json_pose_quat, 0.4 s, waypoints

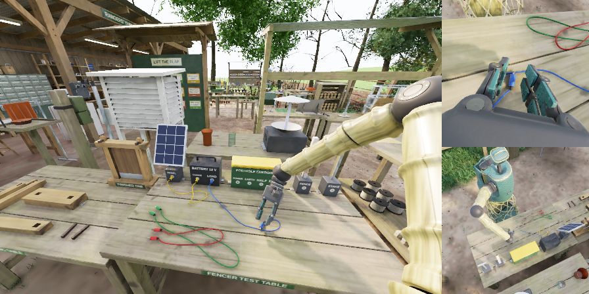R 570 -290 56, -45 51 -74, 75 66 0, 36. Head -10 26. Camera 141 -16 656, 89 -15 -44, -17 -99 0
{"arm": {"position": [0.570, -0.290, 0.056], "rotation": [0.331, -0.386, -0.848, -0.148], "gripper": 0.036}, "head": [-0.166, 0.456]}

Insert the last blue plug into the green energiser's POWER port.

{"arm": {"position": [0.569, -0.287, 0.030], "rotation": [0.332, -0.362, -0.860, -0.140], "gripper": 0.028}, "head": [-0.163, 0.456]}
